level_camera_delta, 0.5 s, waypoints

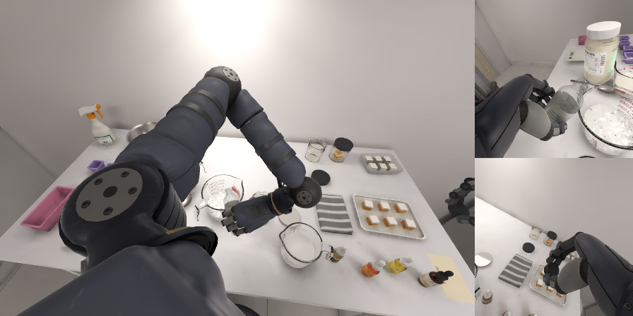R 432 334 186, -19 95 26, 10 -24 97, 19, tips 16 28 125, 24 60 125, 6 64 124, -10 43 56, -22 42 51. L -6 525 276, -34 88 32, 86 16 48, 43, tips 16 -18 125, 21 -76 125, 3 -75 126, -13 -71 121, -28 -71 109. Camera 1572, 0 72 69, 100 0 0

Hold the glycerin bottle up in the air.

R500500500500500500485t500520494i499494498m500488495r500500500l501500500 L502497497517500506486t501478496i499511498m501506498r500502500l500499500
